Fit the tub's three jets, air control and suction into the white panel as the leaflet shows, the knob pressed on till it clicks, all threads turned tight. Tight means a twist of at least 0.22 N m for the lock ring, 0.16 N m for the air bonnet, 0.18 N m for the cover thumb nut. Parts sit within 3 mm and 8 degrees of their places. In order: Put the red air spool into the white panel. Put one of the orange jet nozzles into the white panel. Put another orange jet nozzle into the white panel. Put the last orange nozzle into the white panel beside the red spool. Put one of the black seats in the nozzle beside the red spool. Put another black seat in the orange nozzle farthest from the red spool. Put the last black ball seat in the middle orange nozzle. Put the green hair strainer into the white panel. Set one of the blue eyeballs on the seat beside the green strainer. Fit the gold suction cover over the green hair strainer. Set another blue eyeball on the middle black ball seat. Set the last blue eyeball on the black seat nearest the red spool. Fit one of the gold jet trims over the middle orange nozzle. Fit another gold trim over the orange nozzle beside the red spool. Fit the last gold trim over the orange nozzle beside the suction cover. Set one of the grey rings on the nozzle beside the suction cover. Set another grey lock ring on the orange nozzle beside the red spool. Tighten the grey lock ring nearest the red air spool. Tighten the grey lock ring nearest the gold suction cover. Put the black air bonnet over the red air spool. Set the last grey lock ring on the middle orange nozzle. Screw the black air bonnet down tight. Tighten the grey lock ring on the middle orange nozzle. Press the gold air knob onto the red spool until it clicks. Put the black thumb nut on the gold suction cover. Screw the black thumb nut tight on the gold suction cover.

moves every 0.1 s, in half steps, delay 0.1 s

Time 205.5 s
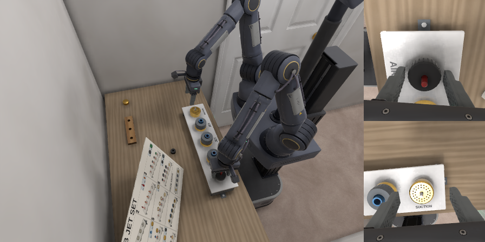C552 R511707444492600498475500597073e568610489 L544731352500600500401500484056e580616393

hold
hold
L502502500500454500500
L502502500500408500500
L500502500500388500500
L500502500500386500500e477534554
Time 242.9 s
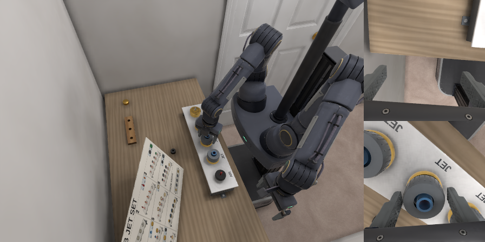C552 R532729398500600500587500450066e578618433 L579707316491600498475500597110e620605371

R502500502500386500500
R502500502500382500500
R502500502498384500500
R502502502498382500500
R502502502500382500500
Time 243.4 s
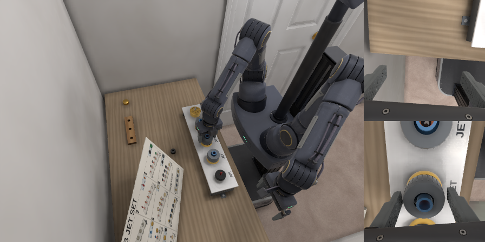C552 R532729398500600500589500546066e569617441 L579707316491600498475500597110e620605371

R502502502500382500500
R500500502500386500500
R502500502500384500500
R502502502500382500500
R502502502500382500500
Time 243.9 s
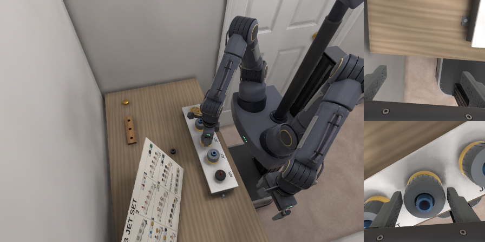C552 R532729398500600500515500599066e560617448 L579707316491600498475500597110e620605371

R502502502500382500500
R502500502500382500500
R502500502500386500500
R502500500500384500500
R502502500500382500500
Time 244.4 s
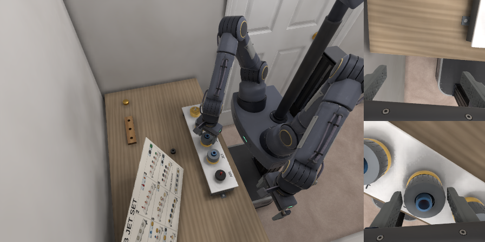C552 R532728398500600500416500554066e551620454 L579707316491600498475500597110e620605371

R502502502500384500500
R502502502500382500500
R502502502500382500500
R502502502500382500500
R502502502500384500500
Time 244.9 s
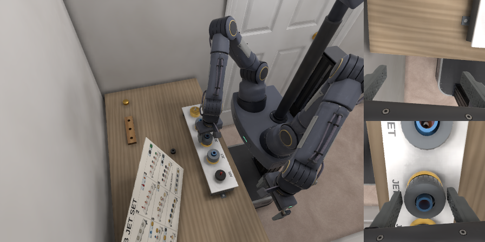C552 R532728398500600500411500455066e543624460 L579707316491600498475500597110e620605371

R502502502500382500500
R502502502500384500500
R502502502500382500500
R502500500500384500500e469528520
R502500500500384500500
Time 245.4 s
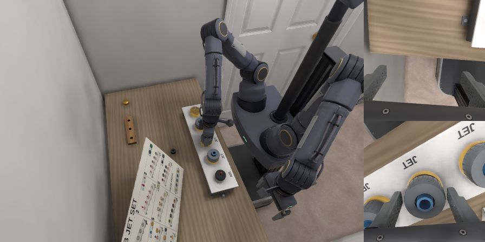C552 R532728398500600500495500400066e535630465 L579707316491600498475500597110e620605371

R500502502500384500500
R502502502500384500500
R502502502500382500500
R502502500498384500500
R502502502500390500460
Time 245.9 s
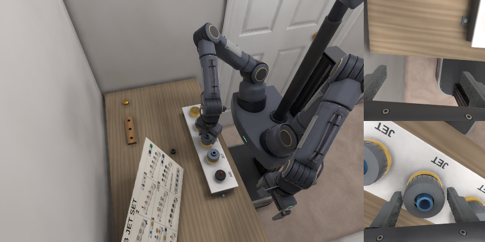C552 R532728398500600500584500445066e528637468 L579707316491600498475500597110e620605371

R502502502500426500460
R502502500500464500460 L502502500
R502500500500490500460
R502500500500498500490
R502500500500502500490
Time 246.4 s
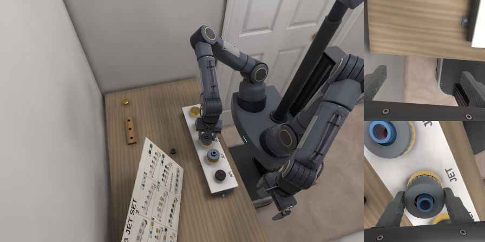C552 R532728398500600500599500487055e525641470 L579707316492600498475500597110e620605371

R502500500500502500490
hold
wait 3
R502502500500546500500
R502502500500592500500
R502502500500616500500e522472492
